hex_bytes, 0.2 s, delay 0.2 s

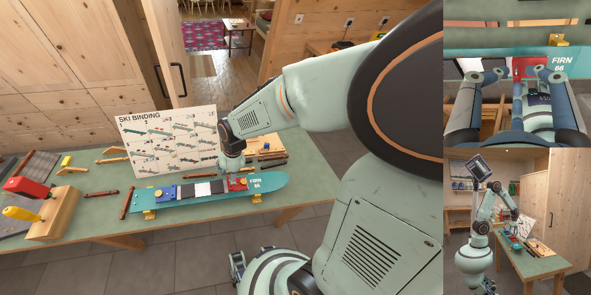R 33 544 296, -1 100 -2, 92 0 -39, 29, tips 0 -24 146, 21 12 147, -16 10 143. Base. Head -9 52. Camera 678, 0 78 62, 100 0 0

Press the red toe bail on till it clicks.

80F8026BC800800800BAA8008008008008008007DE7FD7FA8047FE7FF800800
